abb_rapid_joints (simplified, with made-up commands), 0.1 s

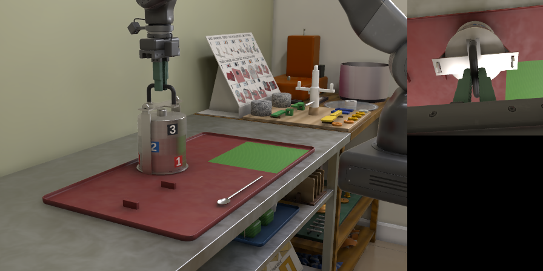R joints -25 48 64 0 68 14, 633 192 222, 0 0 -100, 18 -98 0, 10. Torso joints 481. Base. Camera -274 1073 406, 63 -73 -24, -76 -65 0
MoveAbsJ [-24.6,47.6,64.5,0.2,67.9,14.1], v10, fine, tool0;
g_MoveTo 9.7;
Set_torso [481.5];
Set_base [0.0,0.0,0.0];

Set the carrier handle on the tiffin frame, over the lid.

MoveAbsJ [-24.6,48.2,64.9,0.2,66.8,14.1], v60, fine, tool0;
g_MoveTo 0.4;
Set_base [-0.1,0.1,0.0];
